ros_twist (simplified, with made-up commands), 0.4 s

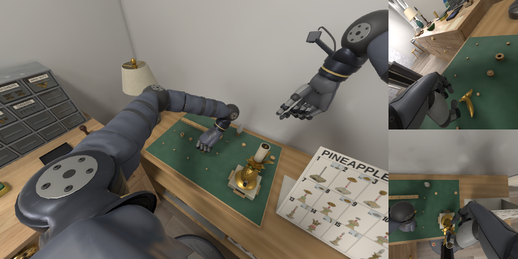R 549 48 342, -53 44 -72, 63 -36 -69, 11, tips 15 28 124, 15 65 125, 7 44 74, -10 41 66, -21 39 59. L 477 273 54, 0 0 -100, 94 -34 0, 7, tips 17 -31 106, 18 -63 108, 6 -43 74, -10 -40 66, -21 -39 60. Base. Camera 113 51 612, 55 44 -71, 63 -78 0

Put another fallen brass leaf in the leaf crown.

right_twist: {linear: {x: 0.000, y: 0.000, z: 0.000}, angular: {x: 0.00, y: 0.00, z: 0.00}}
right_gripper: {position: 0.012}
right_thumb: {thumb_x: 0.000, thumb_y: 0.000, thumb_z: 0.000}
right_index: {index_x: 0.000, index_y: 0.000, index_z: 0.000}
right_middle: {middle_x: 0.000, middle_y: 0.000, middle_z: 0.000}
right_ring: {ring_x: 0.000, ring_y: 0.000, ring_z: 0.000}
right_little: {little_x: 0.000, little_y: 0.000, little_z: 0.000}
left_twist: {linear: {x: 0.001, y: -0.011, z: -0.061}, angular: {x: 0.00, y: 0.01, z: 0.31}}
left_gripper: {position: 0.007}
left_thumb: {thumb_x: 0.000, thumb_y: 0.000, thumb_z: 0.000}
left_index: {index_x: 0.000, index_y: 0.000, index_z: 0.000}
left_middle: {middle_x: 0.000, middle_y: 0.000, middle_z: 0.000}
left_ring: {ring_x: 0.000, ring_y: 0.000, ring_z: 0.000}
left_little: {little_x: 0.000, little_y: 0.000, little_z: 0.000}
cmd_vel: {linear: {x: 0.000, y: 0.000}, angular: {z: 0.000}}
